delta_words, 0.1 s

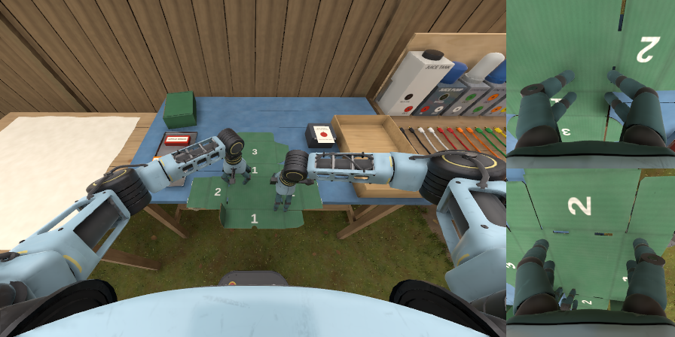R 103 591 309, -7 99 15, -1 15 -99, 112, tips 18 -66 131, 19 67 131, -19 65 131, -19 -66 131. L -67 606 380, 2 100 2, -100 2 2, 44, tips 19 30 131, 19 -30 131, -19 -30 131, -19 30 131. Base. Head 0 54. Camera 1444, 0 81 58, 100 0 0

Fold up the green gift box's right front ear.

R right 62 up 6 near 15 tipaway 6 ccw 2 tipleft 6t500500500i500499499m500500500r500501500 L left 5 down 18 near 8 tipnear 1 tipleft 1 close 1t500500500i500500500m500500500r500500500 B500500500 E500500
